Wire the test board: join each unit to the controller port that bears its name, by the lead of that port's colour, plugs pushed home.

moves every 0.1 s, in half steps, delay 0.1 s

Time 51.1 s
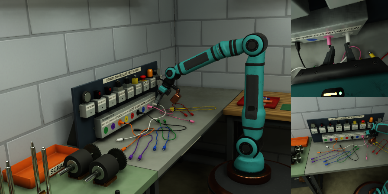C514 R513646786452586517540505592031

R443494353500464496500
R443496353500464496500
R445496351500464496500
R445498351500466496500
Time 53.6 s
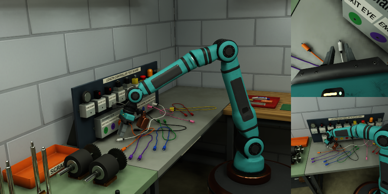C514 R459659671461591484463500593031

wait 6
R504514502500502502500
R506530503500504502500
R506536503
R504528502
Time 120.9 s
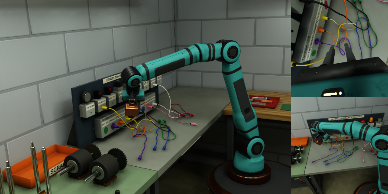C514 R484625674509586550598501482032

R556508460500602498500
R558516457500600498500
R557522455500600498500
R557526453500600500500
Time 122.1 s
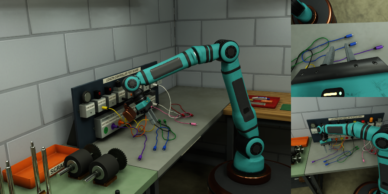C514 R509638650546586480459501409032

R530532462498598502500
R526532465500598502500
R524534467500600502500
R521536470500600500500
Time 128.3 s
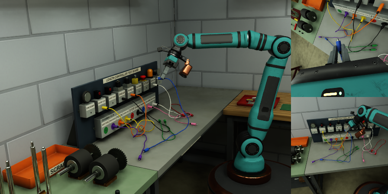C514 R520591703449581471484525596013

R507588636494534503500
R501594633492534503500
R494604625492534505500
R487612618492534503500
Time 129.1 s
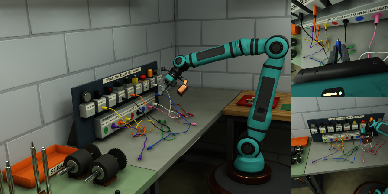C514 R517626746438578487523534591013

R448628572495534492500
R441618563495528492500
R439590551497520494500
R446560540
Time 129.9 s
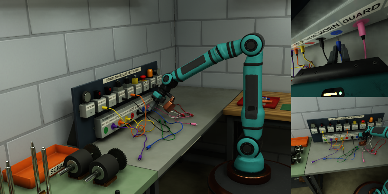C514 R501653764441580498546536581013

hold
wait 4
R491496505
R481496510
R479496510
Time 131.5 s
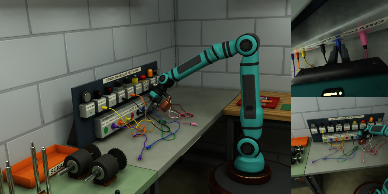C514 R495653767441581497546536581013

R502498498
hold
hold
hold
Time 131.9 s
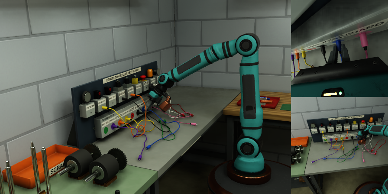C514 R495653767440580498546536581013

R502498500502500500519
hold
hold
hold
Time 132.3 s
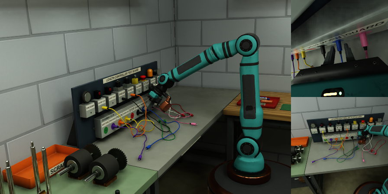C514 R495653767440580498546535582032

R512488497
R527470493500498500500
R546444483500494500500
R561420469502486498500
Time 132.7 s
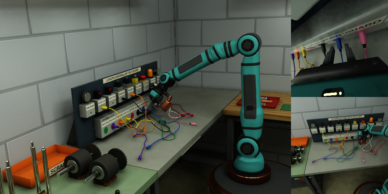C514 R497651766440580498545535582032

R560400445504478498500
R547390420506470495500
R528398392508460495500
R512416370509454493500
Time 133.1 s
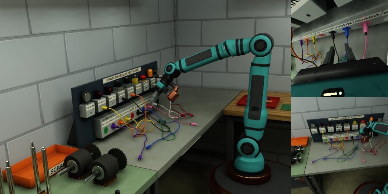C514 R507632754443582491532532589032

R504446353511448493500
R504476341511446495500
R508508338512446497500
R510532338510446497500
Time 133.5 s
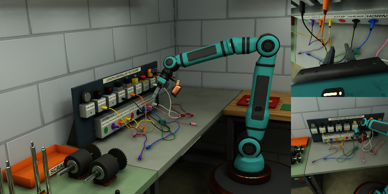C514 R508626728450585481504524597032

R509550342510446497500
R505560346510446499500
R497566349512446499500
R489566350512444501500
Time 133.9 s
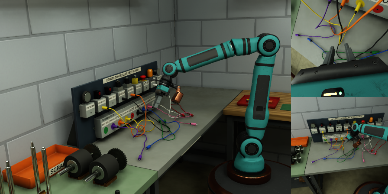C514 R508634704458587473477518596032

R479564349512442501500
R473560348512438503500
R469552347513438505500
R467546347513440507500
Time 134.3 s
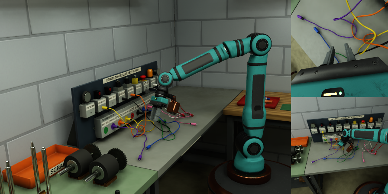C514 R504646675469589467442509581032

R469538349511444507500
R475536352509448507500
R482534371507456505500
R489540401505468506500
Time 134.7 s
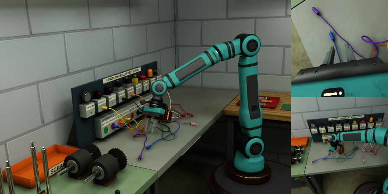C514 R498653650477591465419502559032

R495538438502480504500
R498532468500490502500
R501518488
R502508496
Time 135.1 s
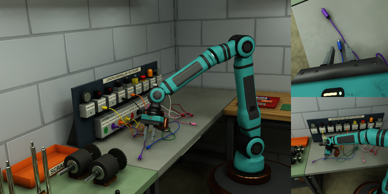C514 R497658642478591464414500551032

hold
hold
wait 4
R502516500500498500500
R502532500
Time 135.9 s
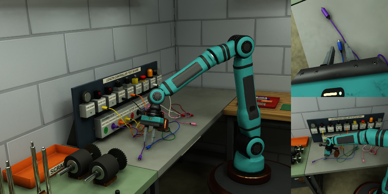C514 R497659642479591464414500551032

R502540500
R502530500500498502500
R502514502
R502506500
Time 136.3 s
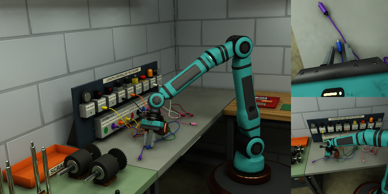C514 R497665642479591463414500550032

hold
hold
R502498500500500500468
hold
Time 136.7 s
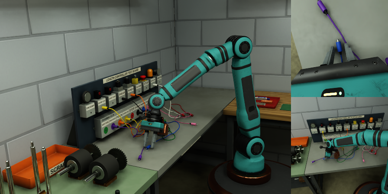C514 R497666642479591463413500550032

hold
hold
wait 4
R504474504500502500500
R507448507500504500500
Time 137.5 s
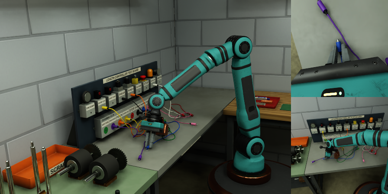C514 R497666642479591463413500550013

R512412519500508500500
R520392532500512502500
R528376549498518502500
R535372562498524502500
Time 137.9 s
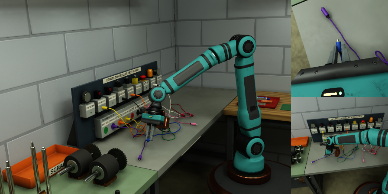C514 R499654645477591464416500554013

R541374580498526500500
R542382592500528500500
R544392604500528500500
R544400610500528500500
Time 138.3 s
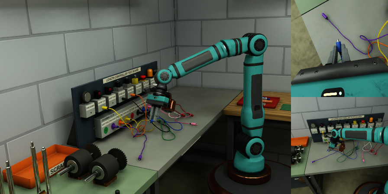C514 R505633657472590467424500565013

R545406616502528500500
R546410620502528500500
R546414624502528500500
R546418626502526500500
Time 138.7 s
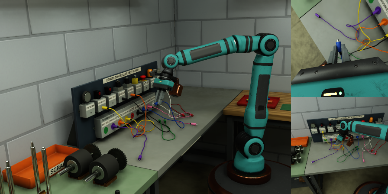C514 R514614679466590473438500579013

R547422630502526500500
R545426630502526500500
R545428632502528500500
R545430634502528500500
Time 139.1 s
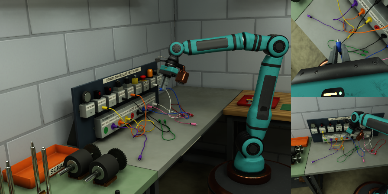C514 R521602699463590478449500586013

R545432636502528500500
R543434636502528500500
R543436636502528500500
R544438638502528500500
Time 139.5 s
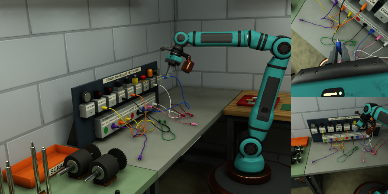C514 R529590722460590485464500593013

R544440638502530500500
R542442640502530500500
R542444642502530500500
R542448644502528500500
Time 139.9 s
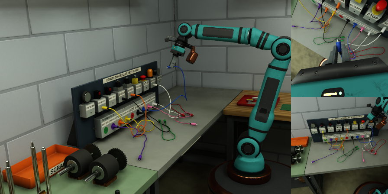C514 R536580746458590492481500598013

R541454646502528500500
R539460649500528500500
R535468651500528500500
R533476653502528500500
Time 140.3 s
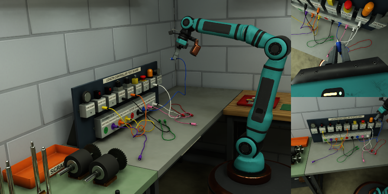C514 R544572771457590499498500600013

R527492654502528500500
R521510653502528500500
R507546638500528500500
R493582618502528500500
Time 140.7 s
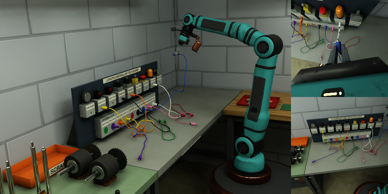C514 R549570801457590507516500599013

R477616585502530500500
R470634558502530500500
R461644532500530500500
R457648515500528500500
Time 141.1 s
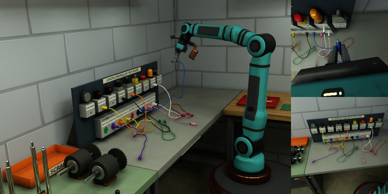C514 R546589815459590515533500594013

R452642505500524500500
R448628502500520500500
R449598508500514500500
R451566514
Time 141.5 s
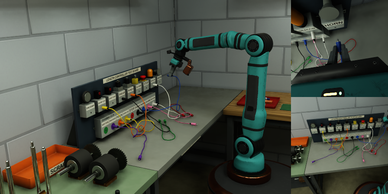C514 R539611817461590520545500589013

R463532514
R475512511
hold
R496498500
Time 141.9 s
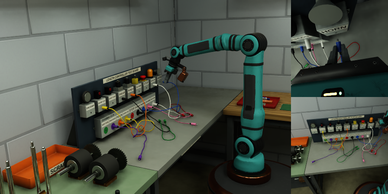C514 R531620820462590521548500588013

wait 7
R502496498
hold
hold
R490498503
R481498508500502500500
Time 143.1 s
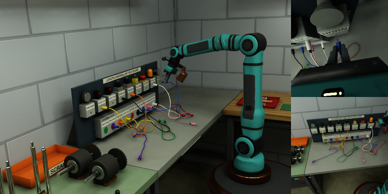C514 R531620819462590521548500588013

R477498511
R483498510
R487496508
R487496506
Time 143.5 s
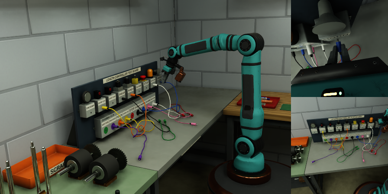C514 R527620821462590521549500587013

R485496508
R485496508
hold
hold
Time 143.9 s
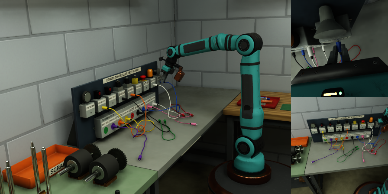C514 R526620822464591520549500587013

R498498500
R502496498
hold
R504496498
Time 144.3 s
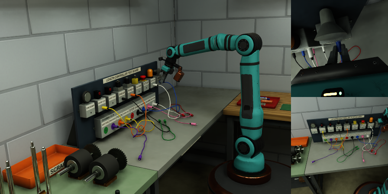C514 R525620822463591521549500587013

hold
hold
R502496498502500500518
hold
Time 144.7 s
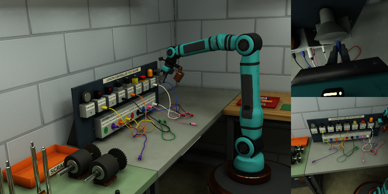C514 R525620822462590521549500587013

hold
hold
R507492491500492500500
R518476480500480500500
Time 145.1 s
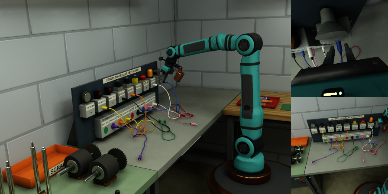C514 R525620822463590521549499587031

R526468465500460502500
R528470449500438502500
R525484435500418502500
R520498425500406500500
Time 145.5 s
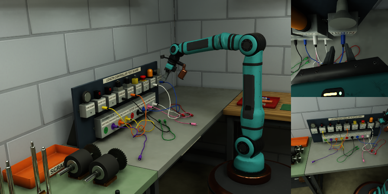C514 R529616816458590511524499597031

R515506422498400500500
R517510420498398502500
R519510417498396502475
R523508415498396502500
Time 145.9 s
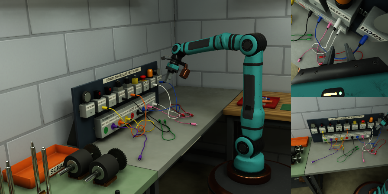C514 R533617801460590482458500591021

R527504415498396500500
R529502416498396500500
R531498416498396500500
R533494414498396500500
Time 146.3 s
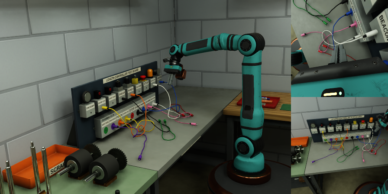C514 R537618786478589461413500549003

R533492414498398500500
R529490416498398500500
R523488417498396498500
R515488420498396498500
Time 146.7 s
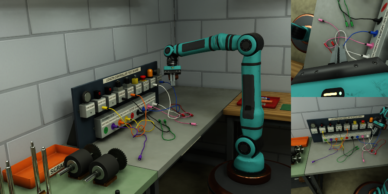C514 R541617773501589454400499497003

R503490421498396498500
R490492427498398498500
R477496434498398498500
R466502443498398498500
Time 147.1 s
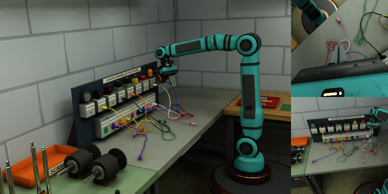C514 R541616759532588466426500432003

R463508454498398498500
R462512462498398498500
R462516470498398498500
R463518476498398500500
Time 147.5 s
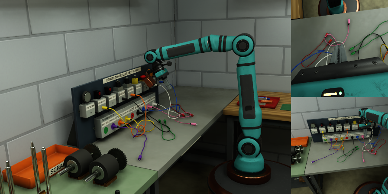C514 R534617752546588487472500404003

R466520480500398500500
R468522483500398500500
R470524485500398498500
R470528487500398498500
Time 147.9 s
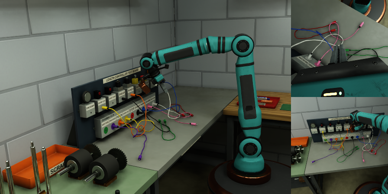C514 R527622748545587520541500409003

R470532487502398500500
R468538485502398500500
R468552483500398500500
R468572483500398500500
